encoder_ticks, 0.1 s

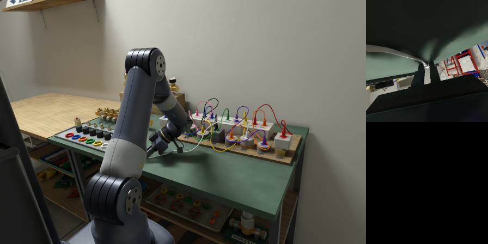R joints -10 44 91 44 82 37, 382 213 875, -53 60 -60, -75 -66 0, 16. Torso joints 431. Base. Camera -235 -432 1362, 77 53 -37, 54 -84 -8
1932,2547,3086,2543,2984,2474,16,431,0,0,2048

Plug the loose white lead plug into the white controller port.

1931,2548,3087,2543,2980,2473,0,431,0,0,2048
